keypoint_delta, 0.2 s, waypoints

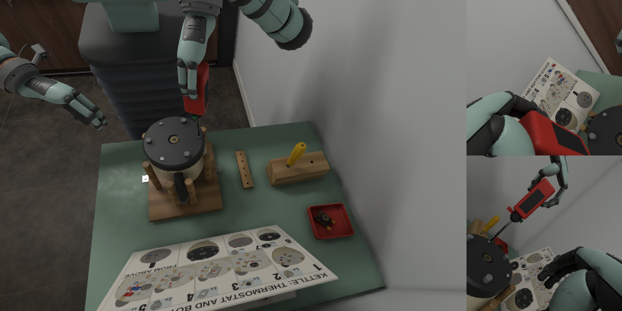R -261 387 288, 38 91 -17, 83 -42 -37, 42, tips 13 12 105, 18 67 105, 4 66 105. L -53 302 323, -1 100 0, 6 0 100, 35, tips 1 -13 103, 20 -58 105, 5 -61 105. Base. Camera 693, 7 87 50, 100 -8 0

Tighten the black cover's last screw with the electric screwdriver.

R500500501500500500500500500t500500500i500500500m500500500 L502495501493500484505501517t505467491i498519493m499513496 B500500500
